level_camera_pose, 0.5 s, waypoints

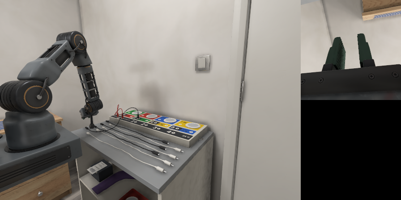R -444 263 905, -61 50 62, -71 1 -70, 26. Base. Camera 1140, -1 18 98, 100 3 0
R389566476439550562429501430026 B500500500

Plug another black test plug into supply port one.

R389578476440550562428500430026
